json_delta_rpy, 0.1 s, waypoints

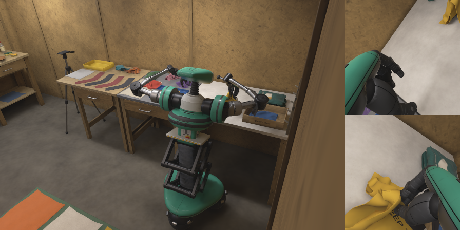R 524 -163 136, -1 0 -100, 95 -31 -1, 0, tips 14 36 124, 20 51 126, 4 52 125, -13 48 122, -28 49 109. L 448 228 201, 14 -10 -99, -81 57 -17, 33, tips 15 -13 125, 15 -80 126, 6 -43 74, -10 -40 66, -22 -39 60. Base. Camera -1395 -652 1164, 74 42 -53, 46 -89 -5

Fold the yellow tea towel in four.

{"right": {"position": {"x": 0.2, "y": 0.3, "z": 51.6}, "rotation": {"roll": -0.5, "pitch": -0.8, "yaw": -0.7}, "thumb": {"thumb_x": 4.3, "thumb_y": 32.9, "thumb_z": -15.6}, "index": {"index_x": -1.0, "index_y": -17.9, "index_z": -8.2}, "middle": {"middle_x": 0.7, "middle_y": -8.9, "middle_z": -4.8}, "ring": {"ring_x": 0.2, "ring_y": 0.0, "ring_z": -0.4}, "little": {"little_x": 0.1, "little_y": 0.7, "little_z": 0.0}}, "left": {"position": {"x": -0.6, "y": -0.6, "z": -1.2}, "rotation": {"roll": 0.1, "pitch": 0.1, "yaw": -0.2}, "thumb": {"thumb_x": 0.1, "thumb_y": 0.5, "thumb_z": 0.2}, "middle": {"middle_x": 0.0, "middle_y": -0.1, "middle_z": -0.8}, "ring": {"ring_x": -0.1, "ring_y": -0.9, "ring_z": -0.8}, "little": {"little_x": 0.7, "little_y": -0.3, "little_z": -0.5}}, "base": {"forward": 0.9, "left": -0.1, "turn_left": 0.1}}
